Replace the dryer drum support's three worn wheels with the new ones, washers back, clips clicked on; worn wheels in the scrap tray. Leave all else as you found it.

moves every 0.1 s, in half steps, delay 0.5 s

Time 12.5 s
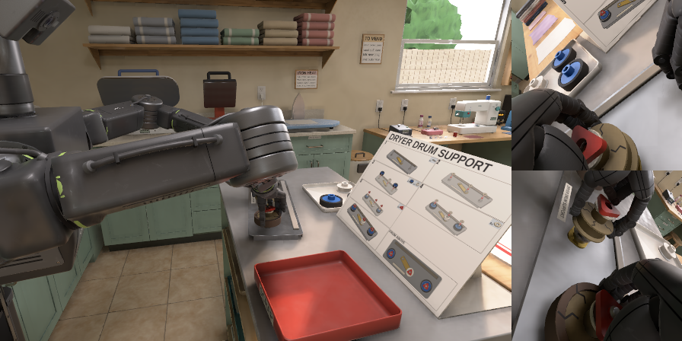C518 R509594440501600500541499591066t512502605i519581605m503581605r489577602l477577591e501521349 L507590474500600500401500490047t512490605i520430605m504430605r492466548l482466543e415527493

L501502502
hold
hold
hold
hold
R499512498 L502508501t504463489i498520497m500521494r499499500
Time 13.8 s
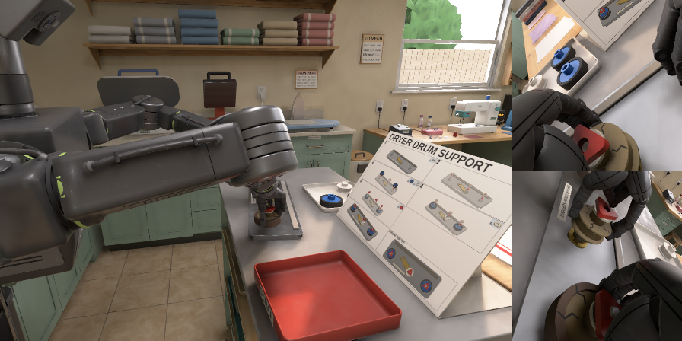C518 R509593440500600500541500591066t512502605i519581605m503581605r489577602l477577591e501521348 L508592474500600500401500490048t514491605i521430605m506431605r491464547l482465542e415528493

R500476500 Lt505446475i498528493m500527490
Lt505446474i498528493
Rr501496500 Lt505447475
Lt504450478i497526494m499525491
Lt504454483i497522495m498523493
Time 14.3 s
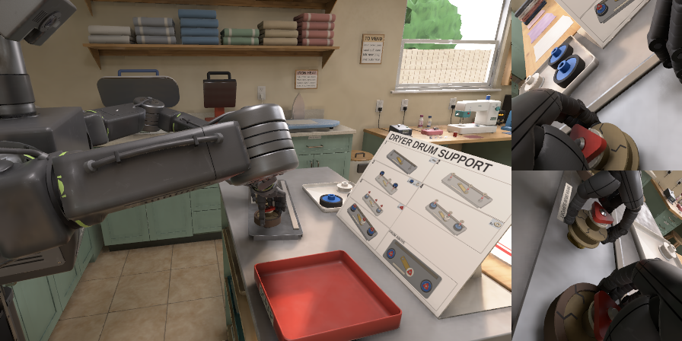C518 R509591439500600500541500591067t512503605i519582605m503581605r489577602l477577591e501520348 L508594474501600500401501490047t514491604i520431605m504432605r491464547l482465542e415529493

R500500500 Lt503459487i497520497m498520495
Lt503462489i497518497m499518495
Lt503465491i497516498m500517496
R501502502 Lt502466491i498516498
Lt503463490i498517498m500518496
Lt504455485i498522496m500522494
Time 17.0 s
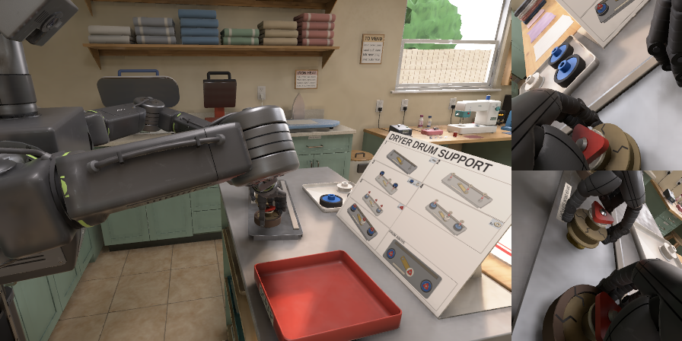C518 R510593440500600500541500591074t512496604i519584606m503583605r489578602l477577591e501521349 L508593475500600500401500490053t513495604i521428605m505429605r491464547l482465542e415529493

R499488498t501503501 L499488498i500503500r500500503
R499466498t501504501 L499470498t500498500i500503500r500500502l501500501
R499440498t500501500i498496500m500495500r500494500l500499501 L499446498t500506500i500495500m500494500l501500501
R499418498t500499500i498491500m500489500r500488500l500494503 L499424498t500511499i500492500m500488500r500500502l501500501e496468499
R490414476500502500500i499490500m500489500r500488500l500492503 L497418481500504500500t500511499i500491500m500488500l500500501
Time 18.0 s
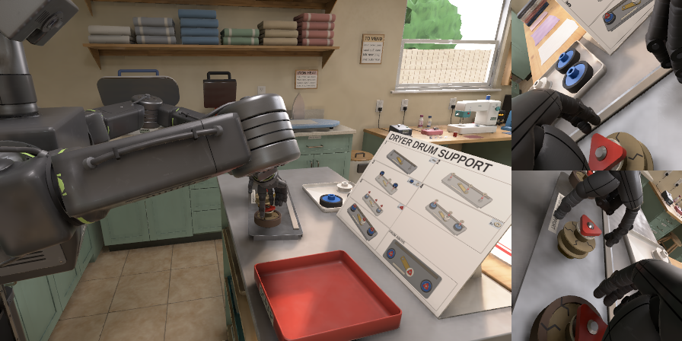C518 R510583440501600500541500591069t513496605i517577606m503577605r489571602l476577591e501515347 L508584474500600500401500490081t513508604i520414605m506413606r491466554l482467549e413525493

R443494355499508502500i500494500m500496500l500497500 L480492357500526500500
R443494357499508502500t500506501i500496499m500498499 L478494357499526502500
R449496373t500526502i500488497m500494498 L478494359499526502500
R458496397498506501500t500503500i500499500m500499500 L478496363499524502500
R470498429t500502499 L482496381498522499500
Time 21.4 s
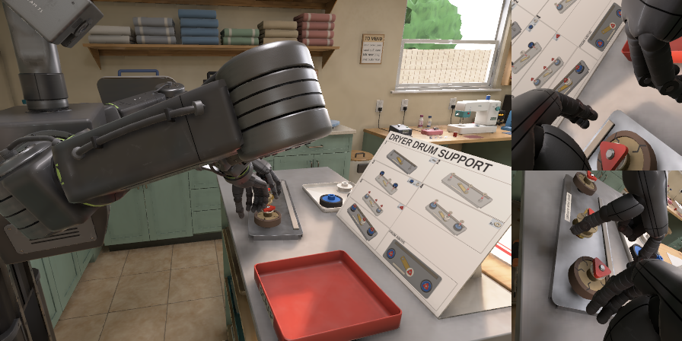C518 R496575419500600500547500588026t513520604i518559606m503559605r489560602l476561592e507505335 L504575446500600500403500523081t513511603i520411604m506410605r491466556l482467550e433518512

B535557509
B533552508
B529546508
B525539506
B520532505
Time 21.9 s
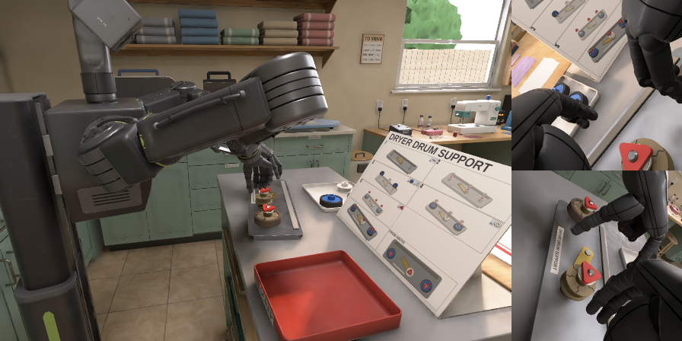C518 R501575458500600500544500590026t513520604i518559606m503559605r489560602l476561592e514505374 L508575485500600500402500519081t513511603i520411604m506410605r491466556l482467550e435518548

B515523504
R498498493 B509514503
hold
hold
hold
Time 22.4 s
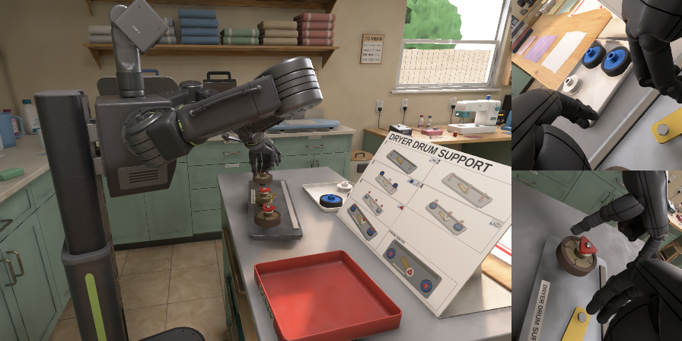C518 R504575490500600500542500591026t513520604i518559606m503559605r489560602l476561592e519504403 L510575517500600500401500517081t513511603i520411604m506410605r491466556l482467550e435518576

hold
hold
hold
hold
R494512500 L492506499
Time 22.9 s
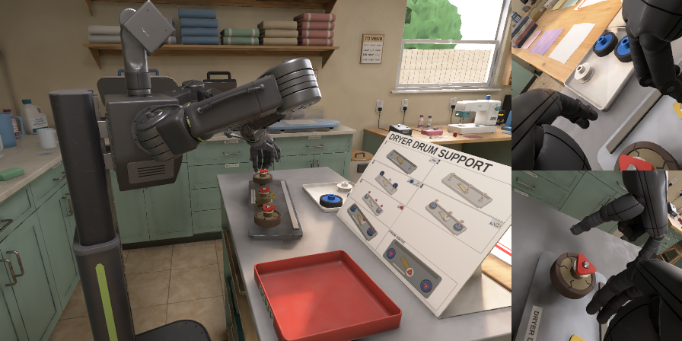C518 R504575495500600500541500591026t513520604i518559606m503559605r489560602l476561592e520504408 L510575522500600500401500516081t513511603i520411604m506410605r491466556l482467550e435518580

R493524502 L487514501
R490536503 L488516504
R492534505
R492526503
L496500499
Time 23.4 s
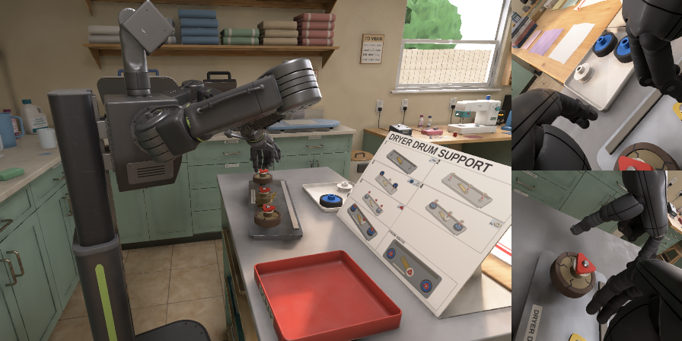C518 R504575496500600500541500591026t513520604i518559606m503559605r489560602l476561592e520505408 L510575523500600500401500516081t513511603i520411604m506410605r491466556l482467550e435518580

hold
hold
hold
hold
hold
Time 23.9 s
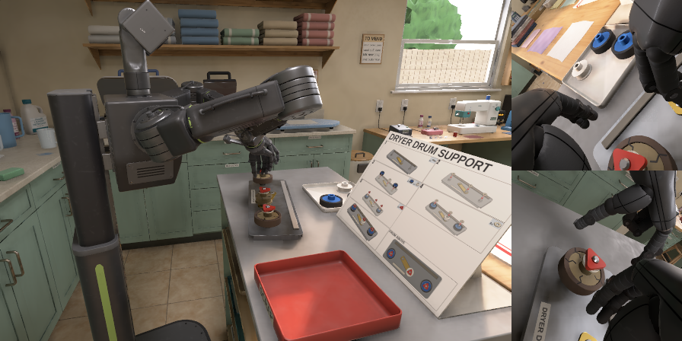C518 R503581496500600500541500591026t513520604i518559606m503559605r489560602l476561592e522509411 L509578523500600500401500516081t513511603i520411604m506410605r491466556l482467550e434519581

hold
hold
L499500497
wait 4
R499520497 L496518499
R499542497 L496538499
R497570497 L496564499
R499584497 L498580499
R499580497 L498576499
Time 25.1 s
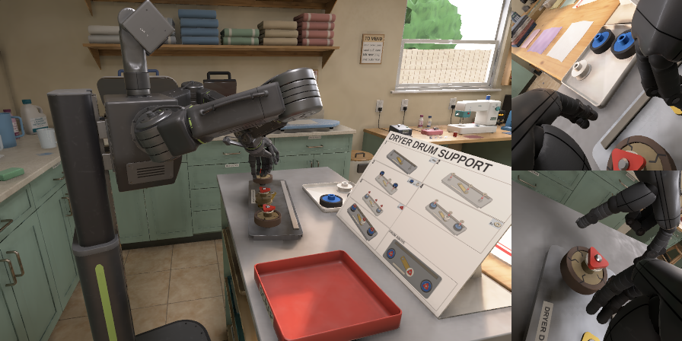C518 R503581496500600500541500591026t513520604i518559606m503559605r489560602l476561592e522509411 L509578523500600500401500516081t513511603i520411604m506410605r491466556l482467550e434519581

R499566497 L498562499e509532499
R496542499 L496538499
L496520499
hold
hold
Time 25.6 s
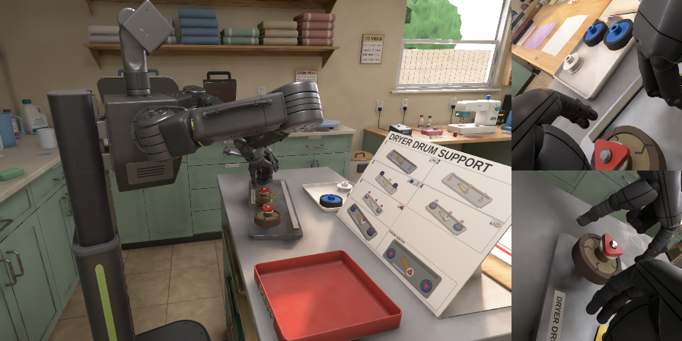C518 R503593496500600500541500591026t513520604i518559606m503559605r489560602l476561592e524518413 L509589523500600500401500516081t513511603i520411604m506410605r491466556l482467550e436526581

hold
Lt500493501i500506501m500503500
Lt500487501i500511501m500509500
Lt500485501i500514501m500512500
Lt500494500i500511500m500512500
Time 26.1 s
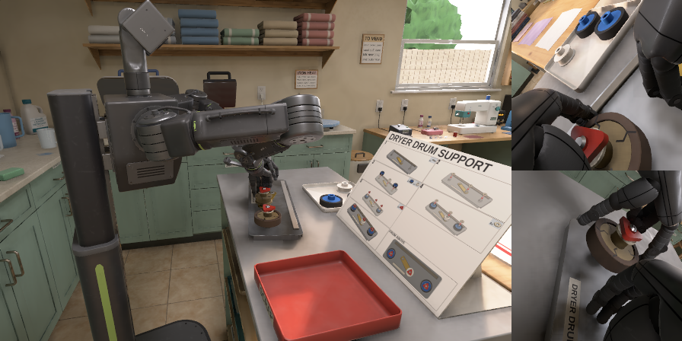C518 R503598496500600500541500591026t513520604i518559605m503559605r489560602l476561592e525522414 L508594523500600500401500516081t513511603i520411604m506410605r491466556l482467550e436528581

Lt500490501i500505501m500503500
Lt502467497i499516501m499512499r500500498l501500498
Lt504447487i498526499m499522497
Lt505442482i498532498m499527495r500500497
R499502497 Lt506443480i498534496m500529494l501500498
R499508497 Lr500500498
R499514497 Lr500500498l500500498
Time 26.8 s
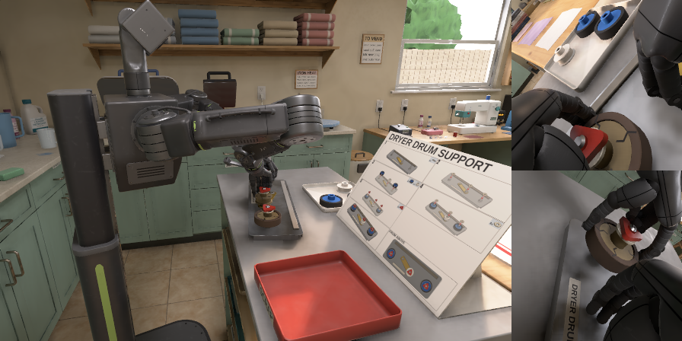C518 R503598496500600500541500591026t513520604i518559605m503559605r489560602l476561592e525522414 L508594523500600500401500516068t512500604i520419605m505419605r491466555l482467550e436528581

R499520497 L499492497r500500498l500500498
R499524497i500501500 L499486497
Rt500500501 L500482500i496534496r500500498l500499498
L500478500
Rt500505500i500498500m500499500 L501476498
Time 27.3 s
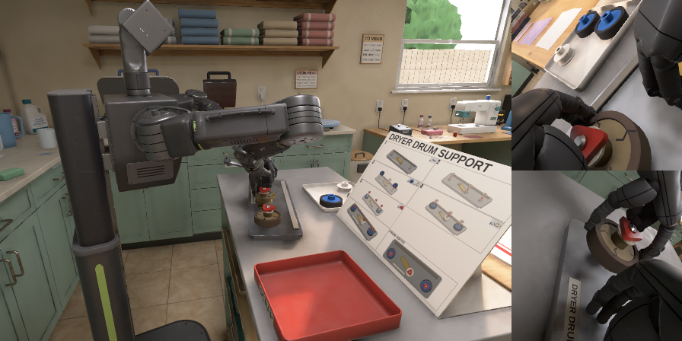C518 R503598496500600500541500591026t513520604i518558605m503559605r489560602l476561592e525522413 L508594523500600500401500516066t512498604i521420605m505420605r492466552l483467547e436528581

Rt501512497i500494499m500497499 Lr500499498l500499498
Rt502520495i500489498m500495499
Rt502519495i500490498 L500498500
Rt501510498i500492499
Rt499485504i500504502m500506502
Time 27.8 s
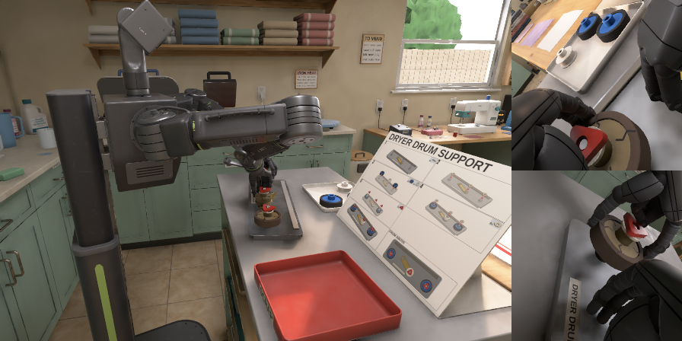C518 R503598496500600500541500591026t512520604i517559605m503558605r489560602l476561592e525522414 L508591523500600500401500516066t512498604i520420605m505420605r492467549l482466544e436527581

Ri500505503m500508503 Lr500499499
Ri501506503m500509503
Rt499487502i501505502m500508502
Rt499488502i501505502 L503500497
Rt499488502m500506502
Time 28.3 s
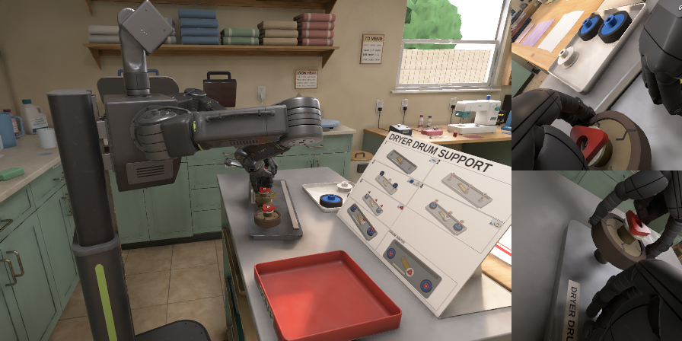C518 R503599497501600502541498591006t514535601i517555603m503553603r489560602l476561592e525524413 L508591524500600500401500516066t513498604i520420605m505420605r492466548l482465543e436526581

Rt498488502 L501498496
Rt498488502i501506502
L501498498
Rt498489501i501507501
Rt499489501m500503501
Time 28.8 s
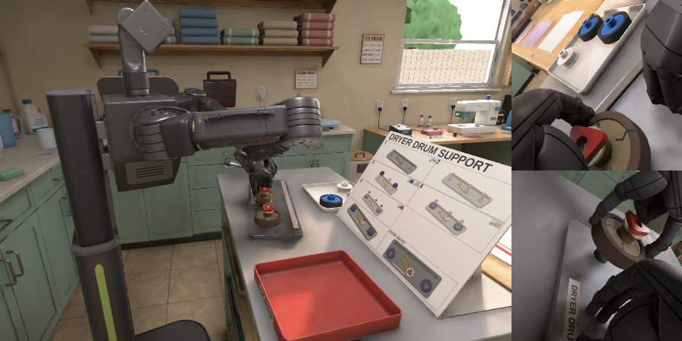C518 R503598497501600502541498591022t513524603i518557605m503560605r489560602l476561592e525523413 L508591523500600500401500516066t512498604i520420605m504420605r492465547l482465543e436526581

R498520495t499486501i501511501m500507501r500503500l500503500 L501502498
R498512495t499486501i501512501e499500508 L501508498
R497506497i501513501m500507501e500496504 L501514498
R499502497t499487501i501512500e500492506 L501518498
Rt500491500i500510500 L501514498
Rt501500500i500502500m500503500
Rt502524496i499486498m500496499 Lt504468496i498517500m501515499
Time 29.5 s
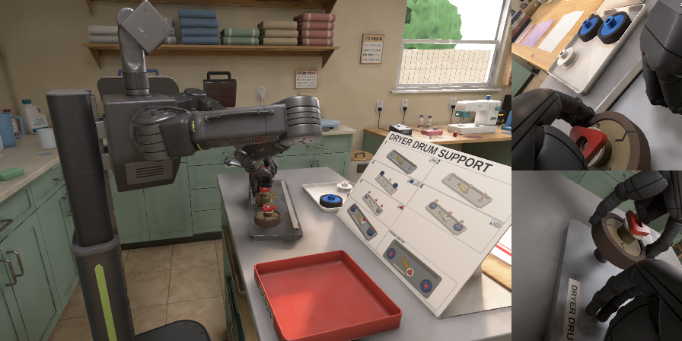C518 R503598496500600501541499591029t512518604i518558605m503561605r489561602l476562592e525523413 L508591523500600500401500516066t511498604i520420605m504420605r492465547l482465543e436527581

Rt504544487i499474494m500490497 L499502497t500499500i500499500m500500501
Rt507554472i499467489m500484495 Lt500501500m500499500
Rt505536480i499481493 Lt500501500i500498500m500498500
R498498499t498474509i500515504m500507503 Lt500501500i500498500m500498499
Rt499466514i499518505m500511504 Lt500501500i500497500m500497500
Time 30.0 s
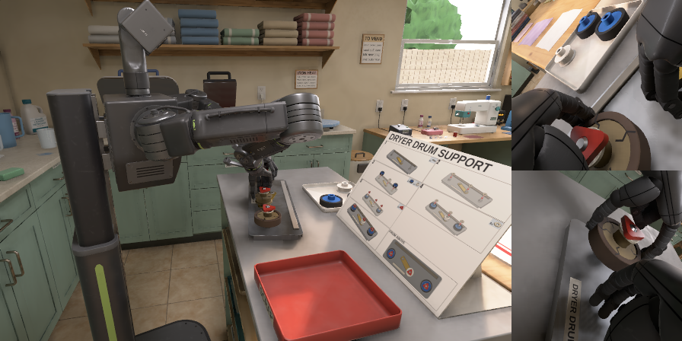C518 R503598496500600500541500591047t512507605i518569606m504565605r489563602l476564592e525521414 L508593523500600500401500516066t512499604i520420605m504421605r492465547l482465543e437528581

Rt500465513 Lt500506500i500495500m500494500r500501503l500500502
Ri499508501 Lt501506500i500497500m501496500l500501502
Lt501504500m501498500r500501506l501502505
Rt500496500i498503500 Lt501500500i500501500l500501503
R499490497 L498488499r500501503
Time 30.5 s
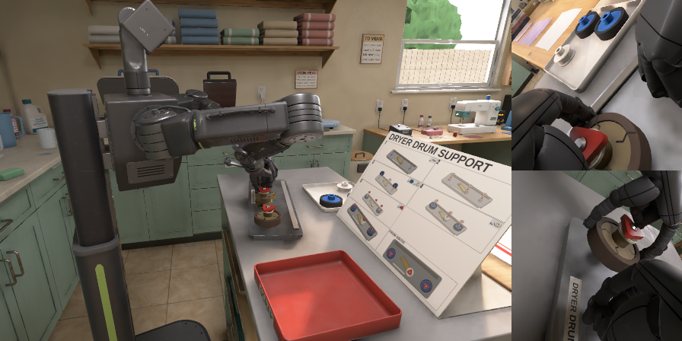C518 R503599496500600500541500591000t512544596i518550603m503556603r489563602l476564592e525521414 L509593523500600500401500516073t512503604i520417605m504418605r492465547l482465543e437528581

R499470497t500497500 L498470499r500500502l500500501
R499444497t500499500 L498452499r500500502l501500501
R498420499i501499500 L499446497l501500503
R507406492t500501500 L499450497500506500500l500500501
R524400481 L498464499500518500500r500500501l500500502
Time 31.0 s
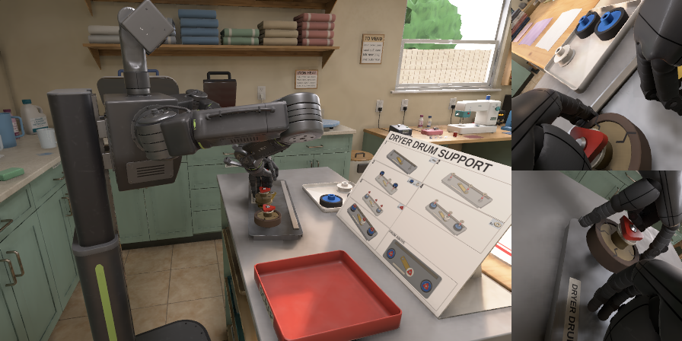C518 R503598496500600500541500591033t513517604i517563605m504562605r489563602l476564592e525521414 L509593523500600500401500516081t512508604i520414605m505413605r492466553l482467547e437528581

R547400467i500499500 L498474499500532500500
R565406452 L498484499500542500500e489482502
R571420450e463456413 L498486499500546500500
R562438455 L499486497500548500500
R544456470 L500486500500548500500t500493500i500507500m500506500
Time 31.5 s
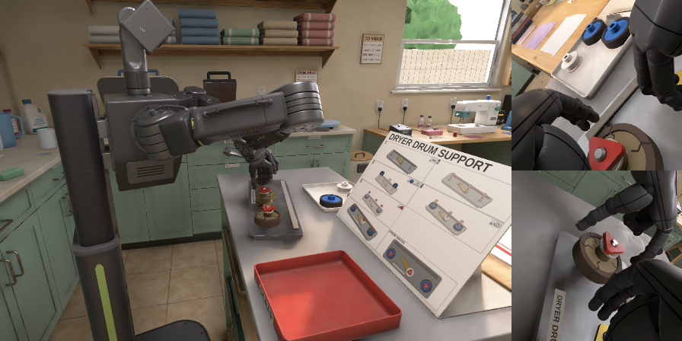C518 R503586496500600500541500591034t513516604i518563605m504562605r489563602l476564592e522511410 L509585523500600500402500517081t513507604i520414605m505413605r492466555l482467549e435523581

L498486499498550499500t500487500i500513500m500511500
L500488500498550499500t500487500i500513500m500512500
L498488499498550499500t500488500i500512500m500512500
R499498497 L498488499498550499500t500494500i500506500m500512500
L498486499501550498500t500494500i500505500m500505500
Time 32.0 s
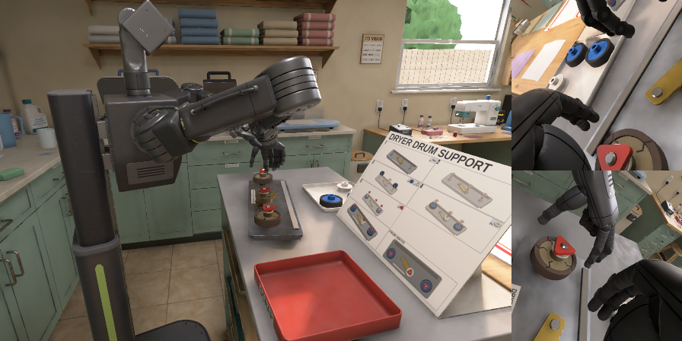C518 R515571488500600500541500591034t513516604i518562605m504562605r489563602l476564592e516503395 L508582523500600500410499543081t513507604i520414605m505414605r492466556l482467550e433520582

L499486497501550498500t500495500i500504500m500505500
L499490497501550498500t501487499i500507500m500505499r500500499l500500499
R498500499 L498492499500542500500t500499500i500502500m500502500r499500500l501500500e515514495
L498496499498528499500t500491499i500505500m500506499r500500499l500500499e515508493
Lt499504500i500499500m500499500r500500501l500500501
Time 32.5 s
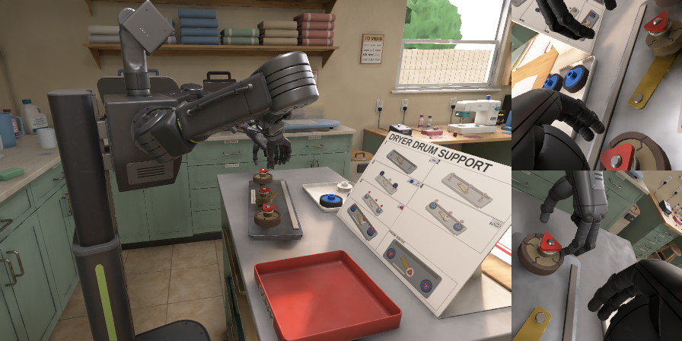C518 R517569486500600500541500591034t513516604i518562605m504562605r489563602l476564592e515502393 L509580523500600500428500570047t513491604i520431605m505432605r492466556l482467550e433523582

hold
L496498499
hold
Li500499500
Ll500500499
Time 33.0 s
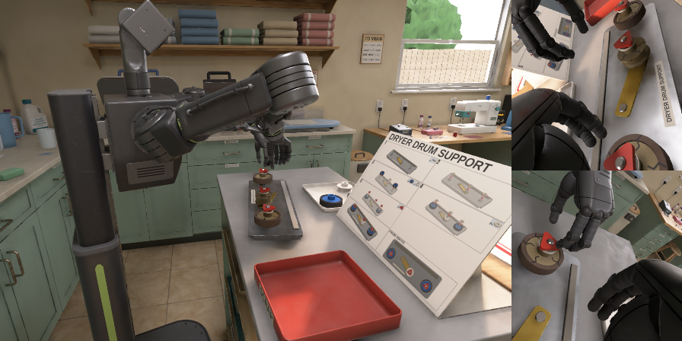C518 R517569486500600500541500591034t513516604i518562605m504562605r489563602l476564592e515503393 L509578523500600500450500586032t513482604i520437605m505437605r492466555l482467550e435525581

hold
hold
hold
L497500501502500501500
L497500503
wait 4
Rt500499500i500501500
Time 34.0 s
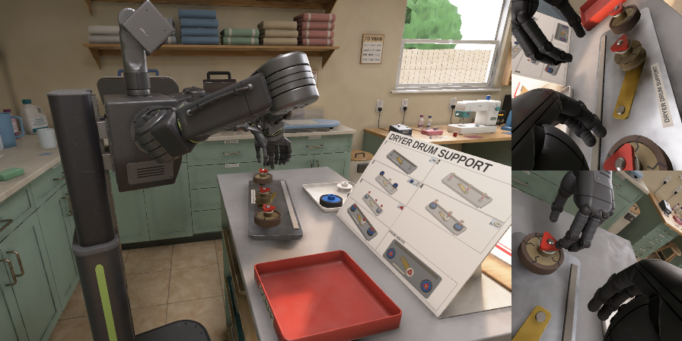C518 R517569486500600500541500591034t513516604i518562605m504562605r489563602l476564592e515503393 L508578523500600500451500587039t512486604i520435605m505435605r492466556l482467550e435525581

Rt500494501i499508501m500493497r501496498l501499500
Rt500484501i498518501m500481483r501484489l503488497
Rt500478499i496523499m501475467r502471469l505472484
Rt500479498i496519498m502482463r502475462l505471469
Rm501493475r502487469l506482464
Rm500499491r501498484l502496474
Rm500500496l500500489
Rr500500498l500500498
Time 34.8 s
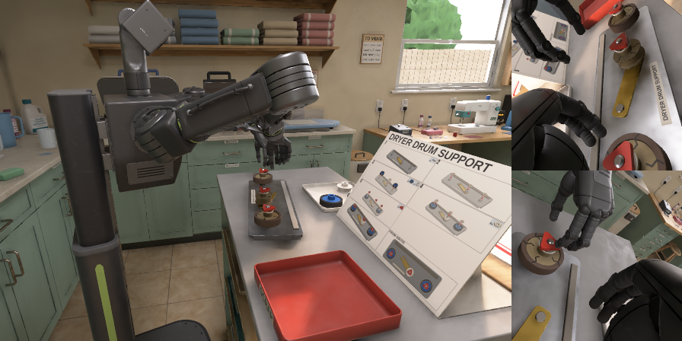C518 R517569486500600500541500591042t512507606i516575607m503549595r490552596l478557591e515503393 L508578523500600500451500587039t512486604i520435605m505435605r492466556l482467550e435525581

Rt500503501i500496501r500501496l500500498 L498504499500498500500
Rt500508501i500491498 L498520499500494500500
Rt500511497i500488492 L497536501500490500500
Rt500512493i500490490l500500499 L497542501
Rt500511488i500491488 L497538501
